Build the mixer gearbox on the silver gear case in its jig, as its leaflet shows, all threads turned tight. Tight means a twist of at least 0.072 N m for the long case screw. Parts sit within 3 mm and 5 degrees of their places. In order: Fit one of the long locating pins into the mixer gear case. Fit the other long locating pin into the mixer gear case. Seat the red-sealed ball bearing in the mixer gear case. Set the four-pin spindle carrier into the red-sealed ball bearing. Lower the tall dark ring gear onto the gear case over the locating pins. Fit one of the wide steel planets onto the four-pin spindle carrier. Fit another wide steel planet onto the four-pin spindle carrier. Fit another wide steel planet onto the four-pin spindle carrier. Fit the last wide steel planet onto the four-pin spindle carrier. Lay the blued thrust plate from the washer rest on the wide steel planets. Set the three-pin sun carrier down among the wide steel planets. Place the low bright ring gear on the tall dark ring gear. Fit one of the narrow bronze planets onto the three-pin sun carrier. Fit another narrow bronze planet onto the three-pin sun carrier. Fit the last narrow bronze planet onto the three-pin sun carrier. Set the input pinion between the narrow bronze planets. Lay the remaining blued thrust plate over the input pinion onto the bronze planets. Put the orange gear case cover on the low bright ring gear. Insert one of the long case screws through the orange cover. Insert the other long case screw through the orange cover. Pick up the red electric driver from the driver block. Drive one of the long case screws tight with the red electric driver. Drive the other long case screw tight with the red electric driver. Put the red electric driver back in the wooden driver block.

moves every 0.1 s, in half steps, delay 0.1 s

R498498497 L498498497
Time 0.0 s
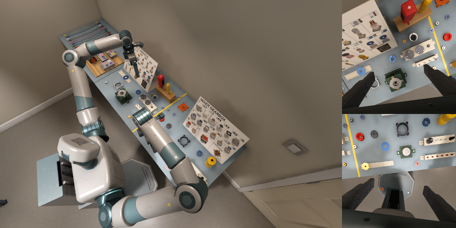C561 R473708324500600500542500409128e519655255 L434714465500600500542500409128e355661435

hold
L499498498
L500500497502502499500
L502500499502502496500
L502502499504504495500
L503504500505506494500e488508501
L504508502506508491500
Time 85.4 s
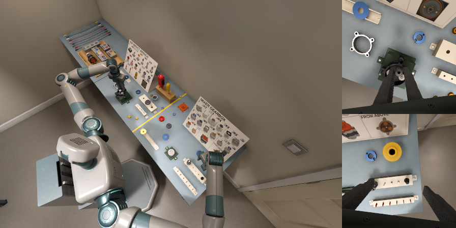C561 R553756293500600500542500409128e535697210 L397764461500600500594500466024e318706431

hold
hold
hold
L500502497
L500508497500498500500
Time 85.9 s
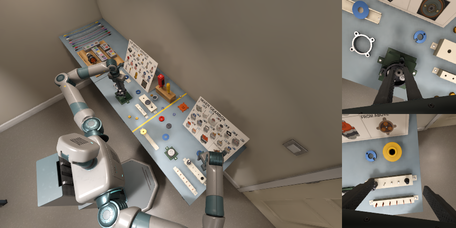C561 R553756293500600500542500409128e535697210 L396764461500600500594500466024e317706431

L500514497
L498518497
L498516497502498499500
L498514497
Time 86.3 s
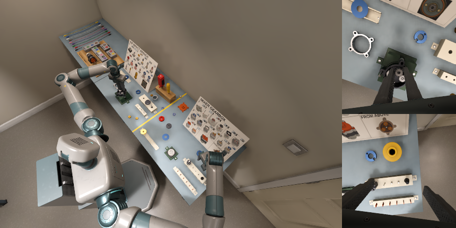C561 R553755293500600500542500409128e535697210 L397766461500600500594500466024e317706431

hold
hold
hold
hold
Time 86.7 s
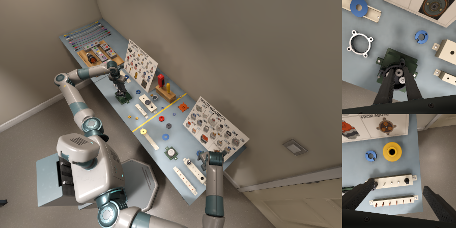C561 R553755293500600500542500409128e535697210 L396768461500600500594500467024e317706430

L500498497500500500510
L500498497500500500506
hold
hold
L500486497
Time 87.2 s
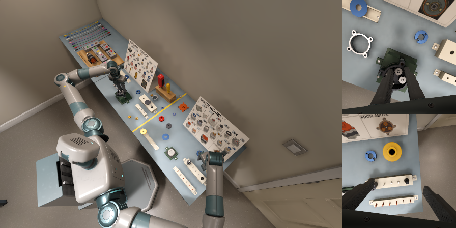C561 R553756293500600500542500409128e535697210 L396768461500600500594500467030e317706431

L503464498
L520442498500502500500
L548430498500504500500
L578430496500506500509
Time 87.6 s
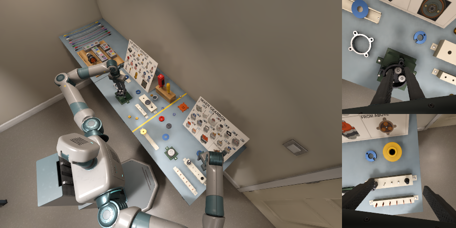C561 R553755293500600500542500409128e535697210 L398763461500600500594500467030e320706433

L607436495500510500500
L623442493500510500500
L631446494500512500500
L633446493500510500500
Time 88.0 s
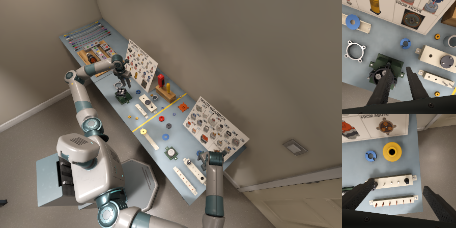C561 R553756293500600500542500409128e535697210 L412754461500600500593500463039e332709441

L633446493500512500500
Re501504502 L629448491500510500500e652504541
L623450493501510502500e639484528
L619450494503510500500e626462518
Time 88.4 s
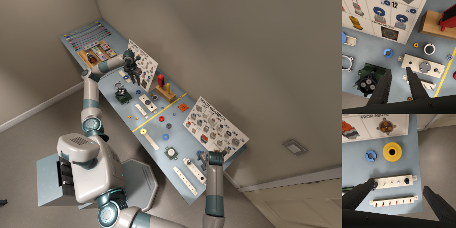C561 R553755293500600500542500409128e535697210 L434746460500600499590500457039e357713450

L619450494502510499500e621452511
L624448494502512499500e626440503
L630448493502512499500e623430496
L633452493502512499500e621418487
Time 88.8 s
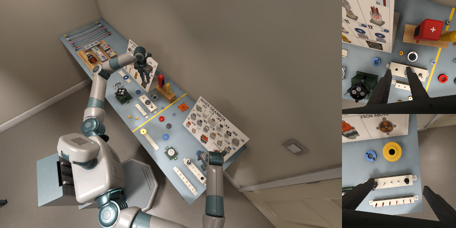C561 R553755293500600500542500409128e535698210 L454738460500600499588500452039e377706453

L637460492502512499500e621412477
L639472494502510499500e623416468
L640486496502510499500e629436464
L640500496503510498500e634458460
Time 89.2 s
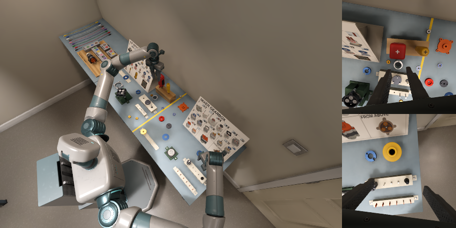C561 R553756293500600500542500409128e535698210 L476732459499600499584500446039e396693450

L637522495503512498500
L630546495502512499500
L615574496500510497500
L600598495500508497500
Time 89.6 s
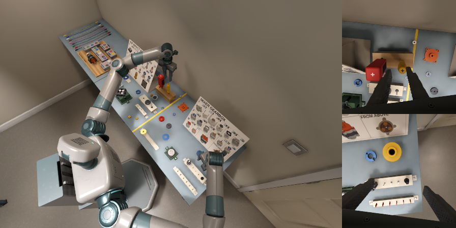C561 R553756293500600500542500409128e535698210 L500735459499600500580501440039e422688443

L581618496500506497500
L566628497502506499500
L559632497502506499500
L554634496502506499500
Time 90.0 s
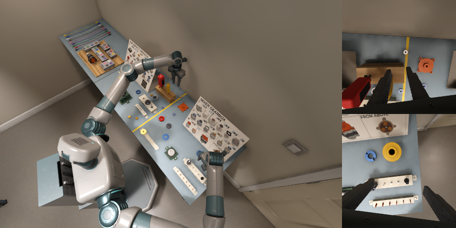C561 R553756293500600500542500409128e535698210 L514753459499600500578500437039e433697439

L545634497
L535632497
L520614498
L509590499
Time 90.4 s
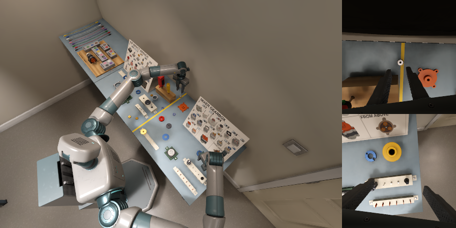C561 R553756293500600500542500409128e535698210 L522774459499600500577501436039e439708437

L502554499
hold
hold
hold
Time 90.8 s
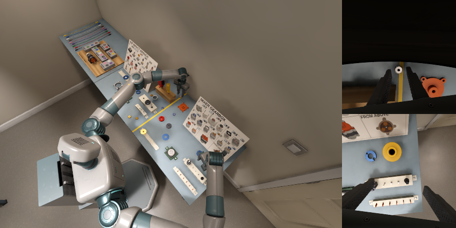C561 R553756293500600500542500409128e535698210 L523784459500600500577501436039e440712437

hold
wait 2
L496498498
hold
hold
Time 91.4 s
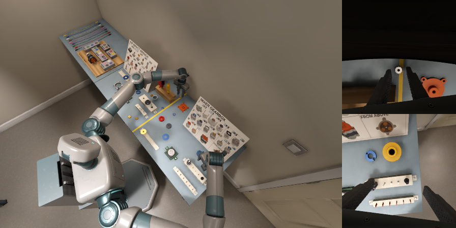C561 R553756293500600500542500409128e535698210 L522784459500600500577500436039e440712437

hold
L497506500
L497516500
L496522501
L497522500
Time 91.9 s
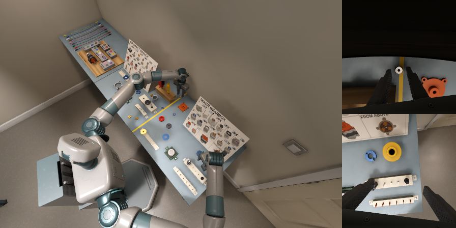C561 R553756293500600500542500409128e535698210 L522785459500600500577500436039e439713437

L497514500
hold
L499502498
L499500498500500500462
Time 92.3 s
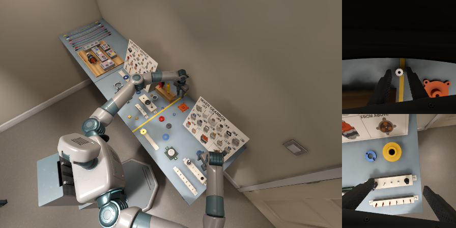C561 R553756293500600500542500409128e535698210 L522788459500600500577500436039e439714437

hold
hold
hold
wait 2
L495472496
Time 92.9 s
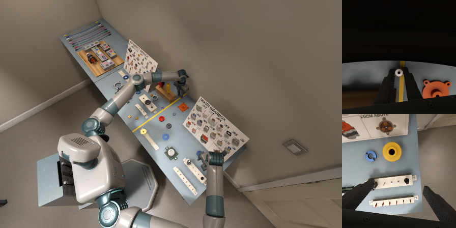C561 R553756293500600500542500409128e535698210 L522788459500600500577500436024e440714437

L493444493
L483410483499496498500
L468392469500490500500
L448398451500484500500
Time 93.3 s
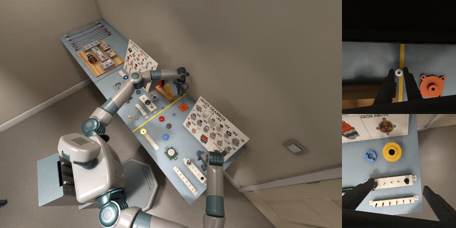C561 R553756293500600500542500409128e535698210 L521780458500600500577500437024e438711438

L430418437500480500500
L412446423498474501500
L398468416498470501500
L385480412497466502500
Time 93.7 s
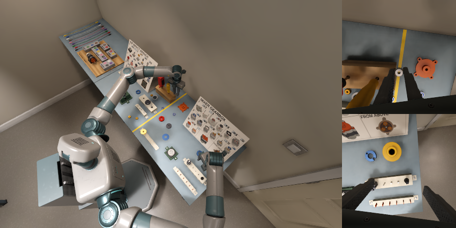C561 R553756293500600500542500409128e535698210 L508767446500600501585500448024e422704445

L379484414498464501500
L374484421497464500500e402494528
L370486426498462501500
L364486435497460502500
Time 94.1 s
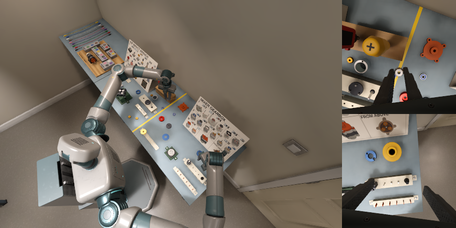C561 R553756293500600500542500409128e535698210 L489765433501600501594500466024e405703450

L363486443497460502500
L360486456497458502500
L355486466498458501500
L353484477498456501500
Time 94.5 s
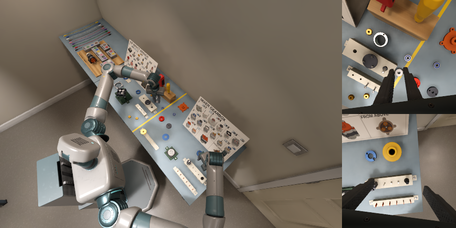C561 R553756293500600500542500409128e535698210 L470763426501600501599499485024e392703452

L351484489498456501500
L354484502498456501500
L353486515498456501500
L357484527498458501500
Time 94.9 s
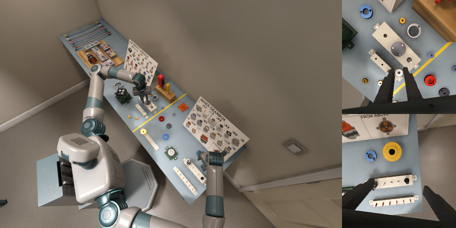C561 R553755293500600500542500409128e535698210 L447760424501600500600499509024e370706452

L358484538500458503500
L362484548500460503500
L366486557500460503500
L370486566500462503500e380542446
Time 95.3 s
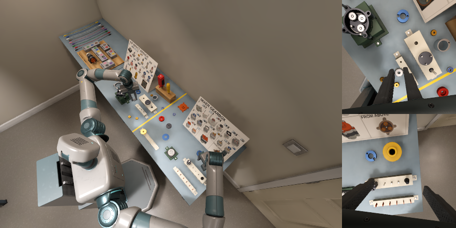C561 R553755293500600500542500409128e535698210 L424758431501600500595499532024e346712447

L374486571501462502500e390542443
L378488578501464502500e398532443
L384492581501466502500e404512441
L396506578501470502500e415490443
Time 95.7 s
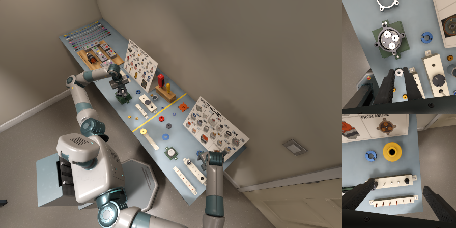C561 R553755293500600500542500409128e535698210 L404756443501600500586500551024e326718438

L410518570501476502500e428476448
L437534553503482500500e446470460
L458544535503488500500e463476470
L478536518
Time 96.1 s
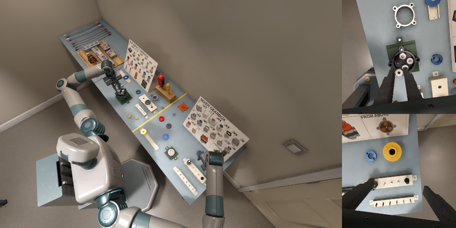C561 R553755293500600500542500409128e535698210 L390761454500600499578500562024e312715427

hold
L496506501
hold
hold
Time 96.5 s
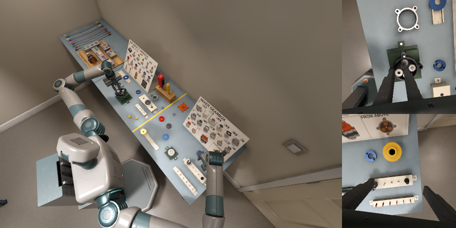C561 R553756293500600500542500409128e535698210 L389764455500600500577500563024e311714426

hold
hold
hold
L502496496
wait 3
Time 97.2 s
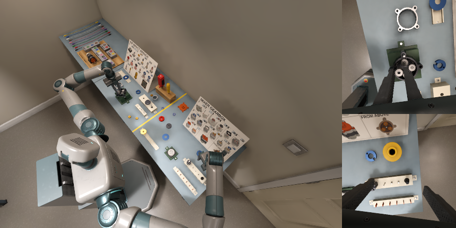C561 R553755293500600500542500409128e535698210 L389764455500600500577500563024e311714426

hold
L499502498
L500508497
L500514497
L499518496
L498516497
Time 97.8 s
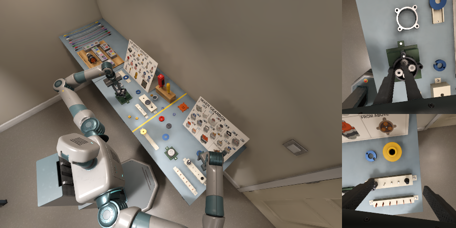C561 R553755293500600500542500409128e535698210 L389766455500600500577500563024e311714426

L498512497
L499506498
hold
L499500498
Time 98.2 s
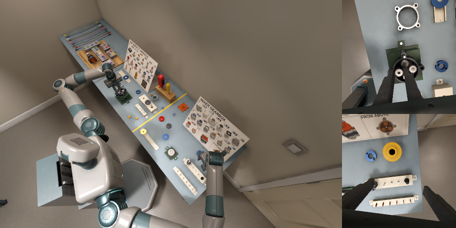C561 R553755293500600500542500409128e535698210 L389768455500600500577500563024e310714426

hold
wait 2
L499498498500500500510
L500498497500500500506
hold
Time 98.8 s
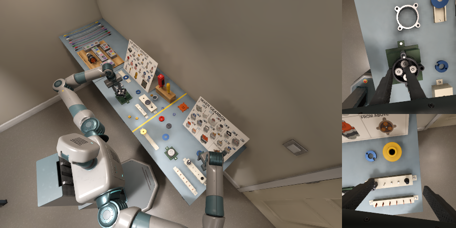C561 R553756293500600500542500409128e535698210 L389768455500600500577500563031e310714426

hold
L499496498
L498478497
L498456497
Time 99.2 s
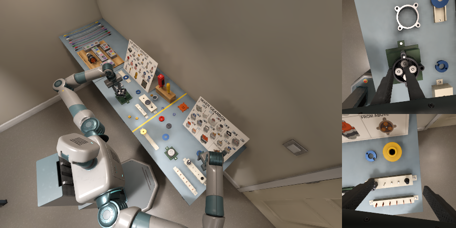C561 R553756293500600500542500409128e535698210 L389768455500600500577500563030e311714426

L498440497e509480506
L500438497e510472507
L500454497e505470504
Le505482504
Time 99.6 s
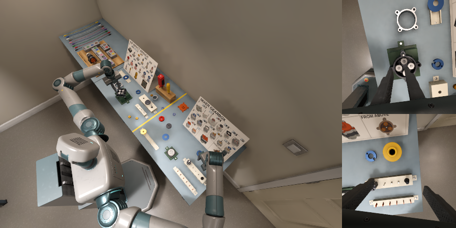C561 R553755293500600500542500409128e535698210 L389759455500600500577500563030e311712426

hold
hold
hold
hold
L498486511500500500534e506492505
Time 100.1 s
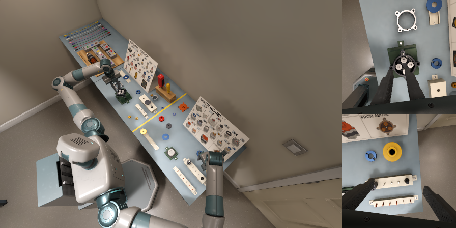C561 R553755293500600500542500409128e535698210 L389758455500600500577500563030e311710426

L499478530e511482509
L500482562
L501496588
L501512610
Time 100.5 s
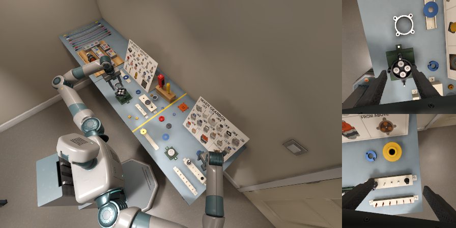C561 R553756293500600500542500409128e535698210 L389755463500600499577500563064e314707429

L500522620
L498534624
L500540623
L500548623503498500500
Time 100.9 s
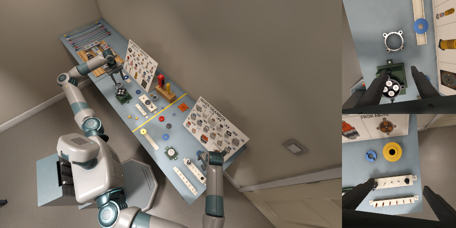C561 R553755293500600500542500409128e535698210 L390760483500600499577501563064e321708434

L500552620
L500556620
L498558617
L499568609
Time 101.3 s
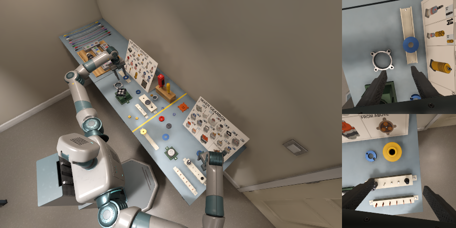C561 R553755293500600500542500409128e535698210 L390769502500600498577501564064e332710441

L499576594
L499576570
L498566548
L499544526
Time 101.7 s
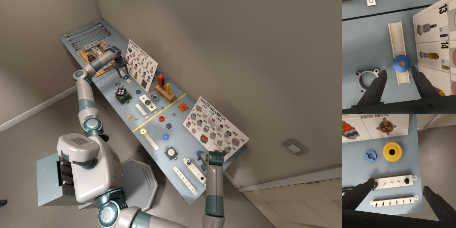C561 R553756293500600500542500409128e535698210 L390781515500600499577501564064e342713445

hold
hold
hold
hold
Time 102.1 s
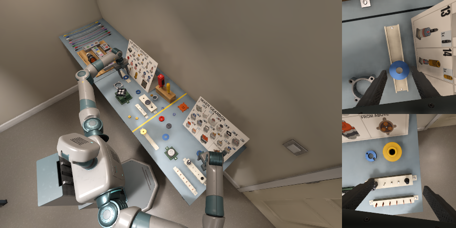C561 R553755293500600500542500409128e535698210 L390784517500600500577500564064e343714446

L499506498
L500514497
L500522497
L500522497
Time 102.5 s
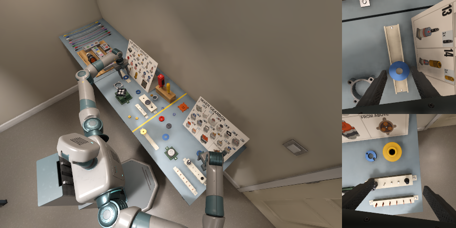C561 R553755293500600500542500409128e535698210 L390786517500600500577500564064e343714446

L500514497
hold
hold
hold
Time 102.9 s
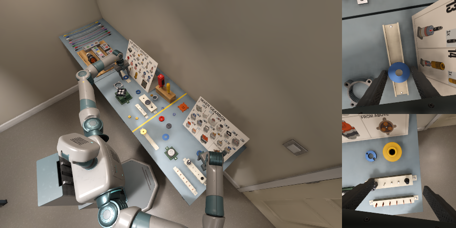C561 R553755293500600500542500409128e535698210 L390789517500600500577500564064e343714446

L499498498500500500496
hold
L499498498500500500496
hold
L499496496502500499496
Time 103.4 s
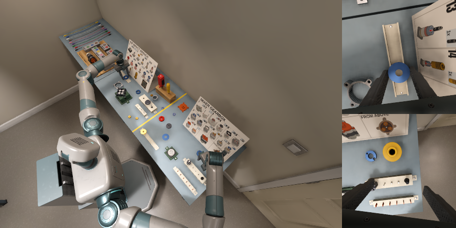C561 R553755293500600500542500409128e535698210 L390789517500600500577500564056e343714446

hold
L498496497500500500496
L499498498500500500505
hold
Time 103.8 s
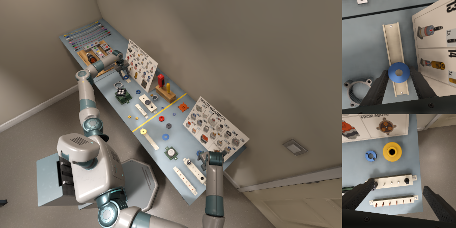C561 R553755293500600500542500409128e535698210 L390789517500600500577500564056e343714446

hold
hold
L499474496
L500450490
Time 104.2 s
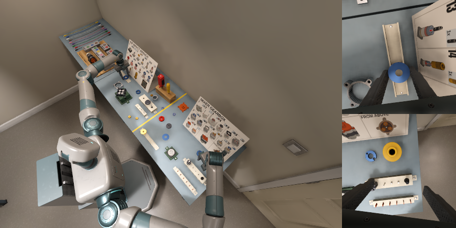C561 R553756293500600500542500409128e535698210 L390788517500600500577500564056e343714446

L500420473
L501406450
L501406423
L502414400e440484472
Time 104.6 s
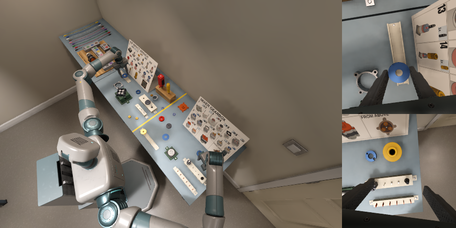C561 R553756293500600500542500409128e535698210 L390775511500600501577500564056e337711443

L503426384e435492468
L502434376e438490466
L502440373e445490468
L503444370e451488469
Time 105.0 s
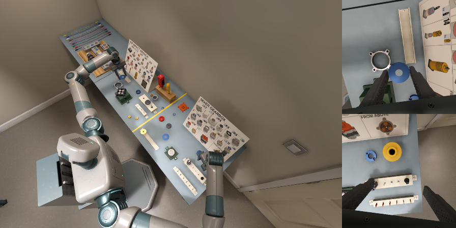C561 R553755293500600500542500409128e535698210 L391764493500600501577499564056e326709437

L504450369e453494469
L505456366e461498474
L504468369e464496474
L504482376e468496476
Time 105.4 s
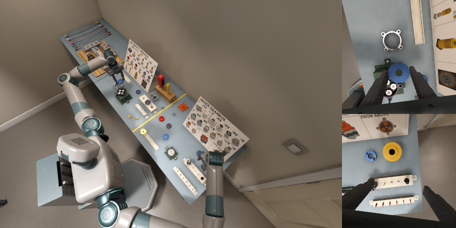C561 R553755293500600500542500409128e535698210 L392757472500600501577499564056e318708432

L504508399
L502534427
L500554456
L499560478
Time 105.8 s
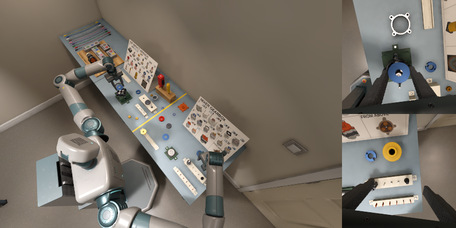C561 R553756293500600500542500409128e535698210 L393759460500600501577500564056e315707429

L500544490
hold
L499506496
hold
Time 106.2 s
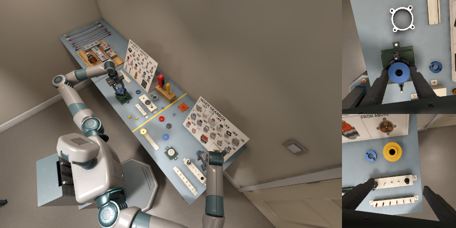C561 R553755293500600500542500409128e535698210 L393767458500600500577500564056e313707428

hold
hold
L499500498
L500504497
L500506497
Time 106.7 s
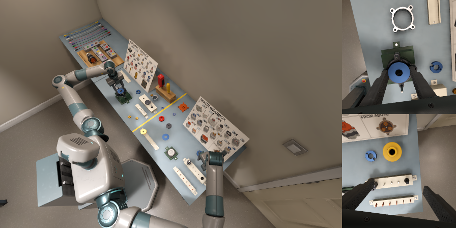C561 R553755293500600500542500409128e535698210 L393767458500600500577500564056e313707428

L500506497
hold
hold
hold
